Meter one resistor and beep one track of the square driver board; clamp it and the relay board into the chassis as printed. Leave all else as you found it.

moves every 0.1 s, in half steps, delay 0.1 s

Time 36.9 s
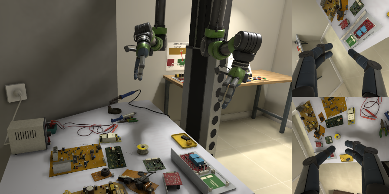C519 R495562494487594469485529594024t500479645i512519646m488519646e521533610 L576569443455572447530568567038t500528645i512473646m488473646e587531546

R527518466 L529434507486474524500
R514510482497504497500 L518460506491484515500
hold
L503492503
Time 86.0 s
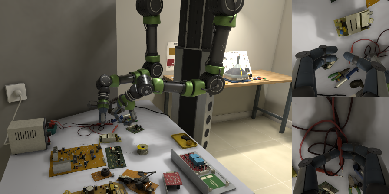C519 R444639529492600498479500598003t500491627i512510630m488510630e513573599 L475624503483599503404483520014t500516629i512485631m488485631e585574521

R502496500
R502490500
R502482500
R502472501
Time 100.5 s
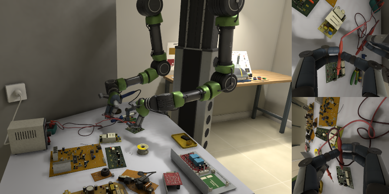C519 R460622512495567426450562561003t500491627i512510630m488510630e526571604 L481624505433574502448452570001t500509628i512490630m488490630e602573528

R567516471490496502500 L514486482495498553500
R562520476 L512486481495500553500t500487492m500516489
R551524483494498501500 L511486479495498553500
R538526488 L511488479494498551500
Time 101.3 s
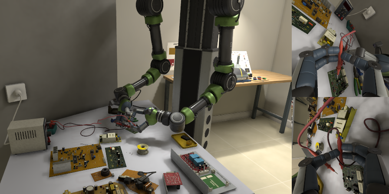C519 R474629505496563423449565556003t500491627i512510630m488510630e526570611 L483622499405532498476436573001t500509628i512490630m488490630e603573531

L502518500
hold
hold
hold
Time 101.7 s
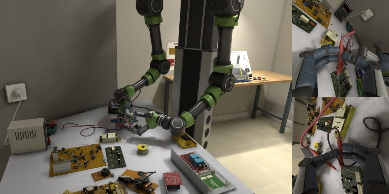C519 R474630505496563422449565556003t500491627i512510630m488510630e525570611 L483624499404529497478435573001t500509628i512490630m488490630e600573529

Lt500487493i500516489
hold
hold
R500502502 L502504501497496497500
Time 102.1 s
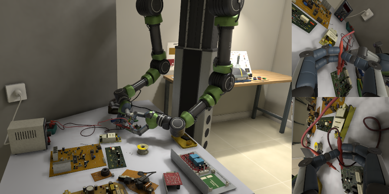C519 R474630505496563423449565556003t500491627i512510630m488510630e525570611 L483624499404529497478435573002t500509629i512491630m488491630e600573529

R500504502 L502506501496494493500
R500508502 L502510501493490489500t500485491i500514490
R500508502 L500512500493488489500
R500508500 L500510500493488489500
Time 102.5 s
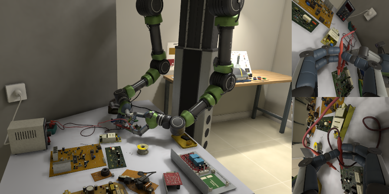C519 R474631505496563423449565556003t500491627i512510630m488510630e525570611 L484626499406533493473438574002t500510629i512491630m488491630e601573530

L502508500
R500502500 L502506501
R500502502 L502504501500498498500
R500504502 L500504502
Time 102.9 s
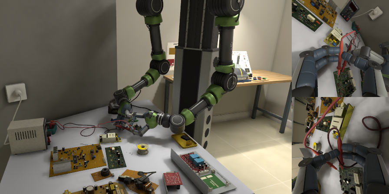C519 R474632505496563423449565556003t500491627i512510630m488510630e525570610 L484627498407536489468441574002t500510629i512491630m488491630e604573530

R500504502 L500504500
L500504500
hold
hold
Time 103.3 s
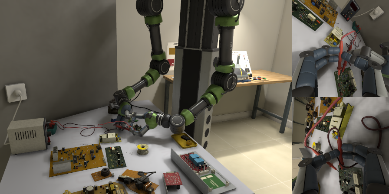C519 R474632506496563423449565556003t500491627i512510630m488510630e525570610 L484628498408536488467441574002t500510629i512491630m488491629e603573530

hold
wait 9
Lt500485489m500514490
hold
L500496502
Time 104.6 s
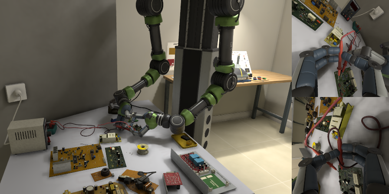C519 R474632506496563423449565556003t500491627i512510630m488510630e525570610 L484628498408536488467441574002t500510629i512491630m488491629e603573530

R500496500 L500494502
R500490500 L502490501
R500486500 L502486500
R502484501 L502484500
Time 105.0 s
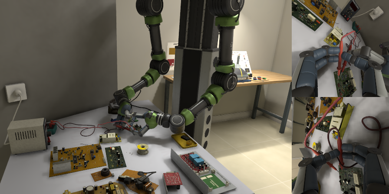C519 R474632505496563423449565556003t500491627i512510630m488510630e525570610 L484627498408536488467441574002t500510629i512491629m488491629e604573530

R502484501 L500484500
hold
hold
R500496500
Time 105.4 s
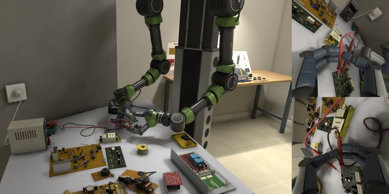C519 R474630506496563423449565556003t500491627i512510630m488510630e526570611 L484625498408536488467441574002t500510629i512491629m488491629e605572531

L502498501
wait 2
R499490502502500501500 L500492502
R493480506506498500500 L500486502501498498500
R483478513519494501500 L499478502504496493500
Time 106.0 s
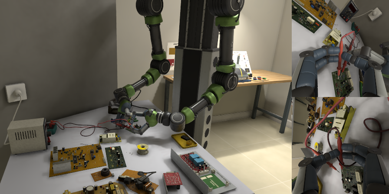C519 R474629506495564423448565556003t500491627i512510630m488510630e526570611 L484625498408536488467441574002t500510629i512491629m488491629e605572531

R471482518529492501500 L497474503507494486500
R463490524540490502500 L495478503511490479500
R455498528546490503500 L495486503514486474500
R452502531550488504500 L495492503517484471500
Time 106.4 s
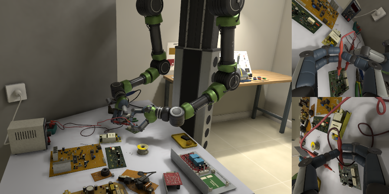C519 R469627508498574433445555563003t500491627i512510630m488510630e525570609 L483621499411544487460441570002t500510629i512491629m488491629e608572532

R450504531552488503500 L493494504517484471500
R450506531552488503500 L493494504517484471500
R452506529552488503500 L493494504517484471500
R452506529552488503500 L493494504517484471500
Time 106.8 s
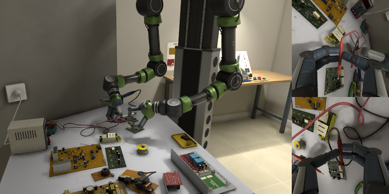C519 R462628513501589455440536571003t500491627i512510630m488510630e520572604 L482621499421559484445442560002t500510629i512491629m488491629e610571532

R454506528553488505500 L492494502517484471500m500514492
R454508528552488503500 L492494502517484471500
R455508528550488504500 L492494502516484473500
R463506524542490504500 L495494503513486478500
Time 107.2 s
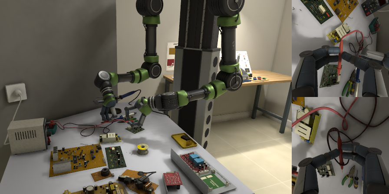C519 R455630518501598482435514574003t500491627i512510630m488510630e511574597 L481621499433572484432447550002t500510629i512491629m488491630e610571530

R471502518532492502500 L497496503509490485500
R483500513519496501500
R491498506511498501500 L500498502503498495500
hold
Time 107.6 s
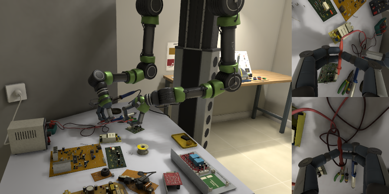C519 R450631522500600498432501573003t500491627i512510630m488510630e504574591 L480621500440578485425451544002t500510629i512491629m488491630e608572528

hold
L502498500
R502500501
hold
hold
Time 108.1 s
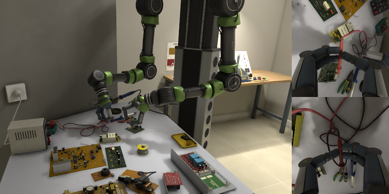C519 R450631522500600500431500573003t500491627i512510630m488510630e503574591 L480621500440579485424451544002t500510629i512491629m488491630e608572528

hold
R502500501
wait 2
L502500501500504498500
R504500501 L504504501498510492500
R506500500 L508508498496518484500
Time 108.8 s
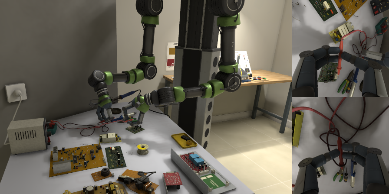C519 R450631522500600500431500573003t500491627i512510630m488510630e503574591 L481621500441579486425451544002t500510629i512491629m488491630e608572528

R510500499500498500500 L512512497496526476500
R514502498 L515514494495532472500
R518502498 L517516494496536468500
R522504497500496500500 L517516494494538468500
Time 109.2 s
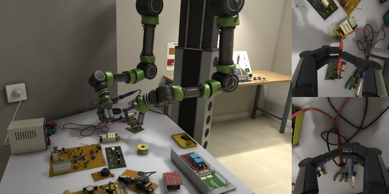C519 R451631522500600500431500572003t500491627i512510630m488510630e504574591 L482623499448585491426461555002t500510629i512491629m488491630e604573528

R524506496 L517516494496538468500
R526508496500496500500 L517516494496536468500
R528510495500496500500 L515516494494536468500
R526512496 L515516494494536467500
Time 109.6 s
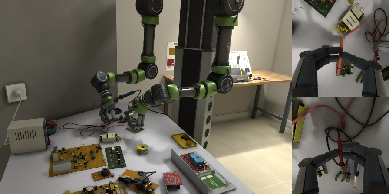C519 R455632521500600500430500571003t500491627i512510630m488510630e505574592 L485626498462593498434475570002t500510629i512491629m488491630e596574525

R522512497 L516516496494538467500
R518512498500498498500 L515516494496538466500
R516512498 L515516494496538468500t500484489i500513491m500514490
R512510499 L515516494496536468500
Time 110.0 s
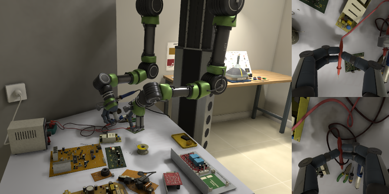C519 R458634520500600500429500570003t500491627i512510630m488510630e506574593 L487629497479598501446488583002t500510629i512491629m488491630e588574521

R508510500498498500500 L516516496494536468500
R504508499 L514522497495532472500
R502506500 L512528497497526478500
R500504500 L508532498498516484500
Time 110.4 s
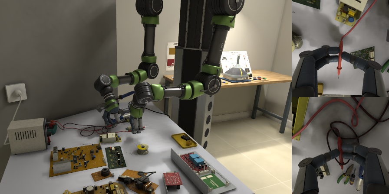C519 R459636520500600500428501569003t500491627i512510630m488510630e507574594 L490632497495600500461498592002t500509628i512491629m488491629e579573517

R500502502 L504528499
L504520501
L502510501
hold
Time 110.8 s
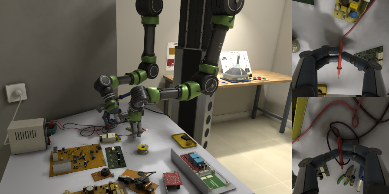C519 R459637520500600499428501569003t500491627i512510630m488510630e507574594 L491636496500600500466500594002t500509628i512491629m488491629e575572515

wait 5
R500498500
hold
hold
R500502498 L502502500
R500506498 L500506500
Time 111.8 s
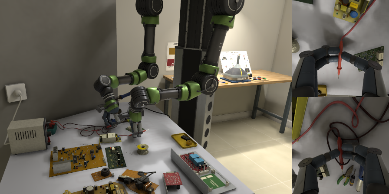C519 R459637520500600499428501569003t500491627i512510630m488510630e506574594 L491637496500600500466500594002t500509628i512491629m488491629e575572515

R500510498 L500510500
R500512498 L500512502
R499512496502500500500 L502512501
R499510496 L502510501
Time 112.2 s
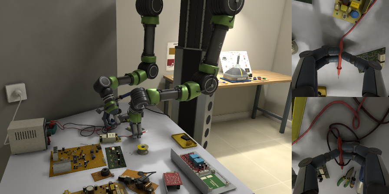C519 R458638519500600499428501569003t500491627i512510630m488510630e506574593 L490638496500600500466500594002t500509628i512491629m488491629e575572515

R500506498
hold
hold
hold
Rt500513491i500487493m500488493 L502500501t500492495i500507496m500508496
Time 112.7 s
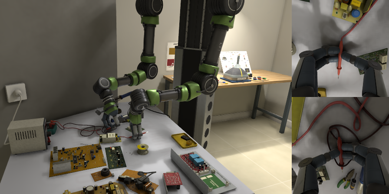C519 R458639519500600500428500569003t500491627i512510630m488510630e505574592 L491639496500600500466500594002t500509628i512491629m488491629e575572515

Rt500505496i500494496m500495496 Lt500501500i500501500m500501500
Rt500496501i500503499m500503499 Lt500502500i500499500m500499500
Rt500493502i500506500m500506500 Lt500502500i500498500m500497500
Rt500493502i500506500m500506500 Lt500503499i500496499m500496499
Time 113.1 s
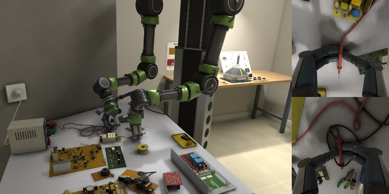C519 R458639519501600500428500569007t500488628i512512630m488512630e505574592 L491640496500600500466500594006t500512629i512489630m488490630e575572515

Rt500494502m500504501
Rt500498500i500501500 Lt500502500i500498500
Lt500502501i500499501m500499501
Rt500501500 Li500499501m500499501
Lm500499501
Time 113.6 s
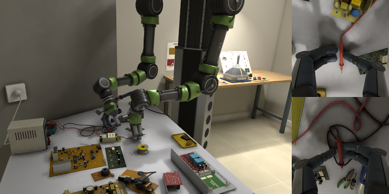C519 R458639519501600500428500569017t500483629i512516630m488516631e505574592 L491640496500600500466500594012t500515629i512486630m488486630e575572515

L500498500
hold
R502488501 L500486500
R502470501 L502470501
R502444501 L502444501
R502420500 L502420501
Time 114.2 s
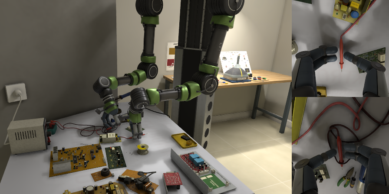C519 R458637519500600500428500569016t500483630i512516630m488516631e505574593 L491637496500600500466500594013t500516629i512486630m488486630e575572515

R500420500 L502420501
R500442500 L502442501
R500470502
hold
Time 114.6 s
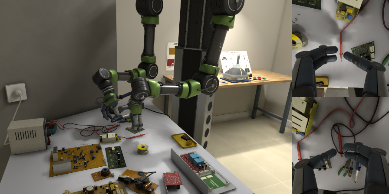C519 R458626519500600500428500569016t500483630i512516630m488516631e506574593 L491626497500600500466500594013t500516629i512486630m488486630e575572516

hold
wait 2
Rt500493506i500507506m500506506
Rt500475516i500524516m500524516
Rt500455517i500539517m500539517
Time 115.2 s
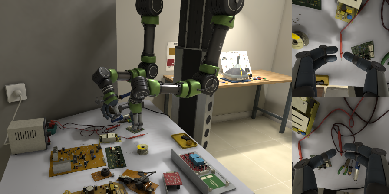C519 R458626519501600500428500569018t500482631i512517632m488517632e506574593 L491626497500600500466500594013t500516629i512486630m488486630e575572516

Rt500453510i500546510m500546510
Rm500532502
Rt500482497i500522498m500521497
Rm500510498
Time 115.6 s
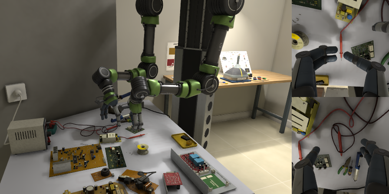C519 R458626519501600500428500569114t500432647i512564648m488564649e506574593 L491626497500600500466500594013t500516629i512486630m488486630e575572515

Rt500496499
Li500499501m500499501
Lt500508507i500493507m500493507
Lt500526517i500475516m500475516
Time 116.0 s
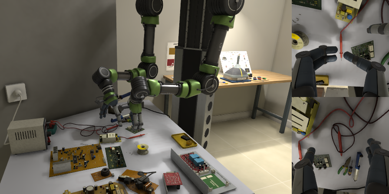C519 R458626519501600500428500569126t500425645i512574647m488574647e506574593 L491626497500600500466500594014t500516629i512485631m488485631e575572515

Lt500546517i500460516m500460516
Lt500547509i500453509m500453509
Lt500532501i500467502m500467502
Lt500519497i500479498m500478498
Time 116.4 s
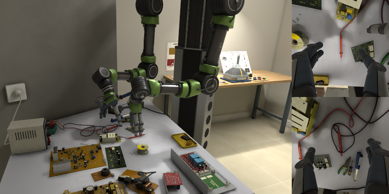C519 R458626519501600500428500569126t500425646i512574647m488574647e506574593 L491626497500600500466500594104t500563648i512441649m488441649e575572515

Li500489498
Li500494499
Rt500504500i500495500m500496500 Lt500496500i500504500m500503500
R502492500t500512500i500488500m500488500 L502498500500500502500t500487500i500512500m500511500
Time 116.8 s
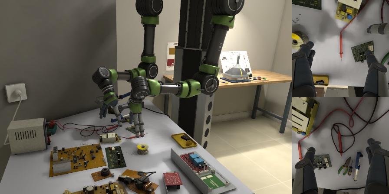C519 R458626519501600500428500569126t500425646i512574647m488574647e506574593 L491626497500600500466500594126t500575645i512426646m488427647e575572515

R502486500i500488500 Li500512500m500511500
R502472500499500502500t500511499i500489499m500490499 L504496499t500489499i500511499m500510499
R498460500t500511499i500489499m500490499 L506496499501500504500t500489500i500511500m500510500
R492452502497504503500t500511500i500489500m500489500 L510494498t500488500i500512500m500511500
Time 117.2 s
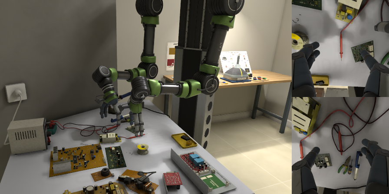C519 R458623519500600500428500569104t500439646i512559647m488560647e505574593 L491626496500600500466500594102t500560645i512442647m488440647e576572516

R484452500493506506500t500512500i500488500m500488500 L512492497503498505500t500487500i500512500m500511500
R471464499488510509500t500513500i500487500m500488500 L514490498504498507500t500488500i500511500m500511500
R460478498483514513500t500512500i500488500m500488500 L516488498504498509500t500495500i500505500m500509500
R451490496479516516500t500512500i500488500m500488500 L518486498504498509500t500496500i500504500m500504500
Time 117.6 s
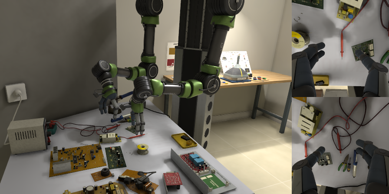C519 R455617519497600496430501572075t500453645i512545646m488546647e506574593 L492625496497600502465497594074t500546645i512455647m488453647e577573516

R448496497475518517500t500512500i500488500m500488500 L519484495505498511500t500499500i500501500m500500499
R445500495476518519500t500512500i500488500m500488500 L521484495507496511500t500492500i500506500m500504500
R443502496474518519500t500512500i500488500m500488500 L521482495507496513500t500499500i500501500m500502500
R443502496476518519500t500512500i500488500m500488500 L523482494507496513500t500492500i500506500m500507500
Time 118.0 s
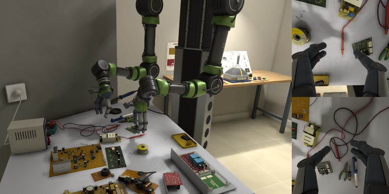C519 R446616517487598484437504578047t500468646i512531647m488533647e508574595 L495622495491599505464492593066t500541646i512459647m488457647e581573517

R441502496476520519500t500512500i500488500m500488500 L524482496505498513500t500503500i500499500m500501500
R441502494477520516500t500502500i500499500m500499500 L525482494505496513500
R439504495479520516500t500508497i500494498m500493498 L525482494507496513500m500498500
R433504494482522511500t500504500i500497500m500496500 L525482494507496513500t500502500
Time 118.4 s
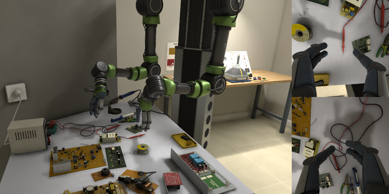C519 R437617516477594474445509583027t500478646i512522647m488523647e510574596 L498620494484598508463487592066t500542646i512459647m488459647e586574519

R428502493485524508500i500496500 L523482494507498513500
R423502491490524502500i500497501m500497501 L523482494507498513500
R419502490494524500500t500510497i500492498m500492498 L523482494507496513500
R419502490495524497500t500501500i500499500m500498500 L523482494507496513500
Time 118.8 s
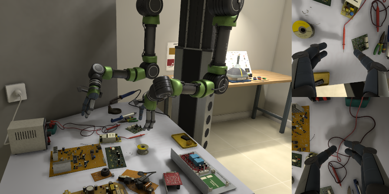C519 R425617515470591470455514588018t500482645i512517646m488518647e508574594 L501617493477597512463480591068t500543646i512458647m488459647e590574522

R417502490495526497500t500498500 L524482496505496513500
R417502490495526497500 L523482494505496513500
R418502492495526497500 L526482496507496513500
R417502490495526495500 L525482494507496513500
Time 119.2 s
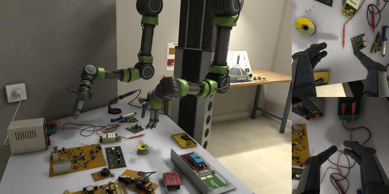C519 R412618513468591472468517593016t500483645i512516646m488516647e500574589 L505614492470594514462474589068t500543646i512458647m488459647e593574524

R417502490497526495500 L523482494507496513500
R417502490497526495500 L523482494507498511500
R417502490499526494500 L522484497505498511500
R417500490500526492500 L519486495505498511500
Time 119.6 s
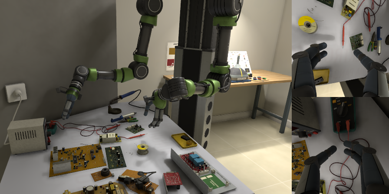C519 R399619512467591475481520596017t500482645i512516646m488516647e491572585 L508611491464592517463469587068t500543646i512458647m488459647e595574527

R417500490501526489500 L520488497504498509500
R417500490501526489500 L517488496504498509500
R419500490501526489500 L514490497504498507500
R425500490502524491500 L512492497503498505500
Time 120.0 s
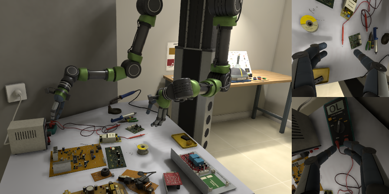C519 R386619510469593480496520598017t500482645i512516646m488516647e480569579 L511609491459589519464464586068t500543646i512458647m488459647e597573529

R434500492502522491500 L510492499503498503500
R451500494500516494500
R466498496501512496500 L506496500
R483498498 L504498501500500502500
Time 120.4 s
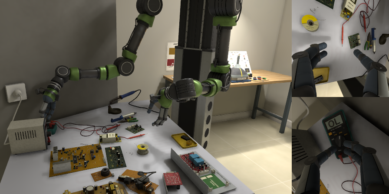C519 R376620509472595484508519598017t500482645i512516646m488516647e470565575 L512608490457588520463462585068t500543646i512458647m488459647e597573530

hold
hold
hold
hold
R498506499t500501500i500499500m500498500
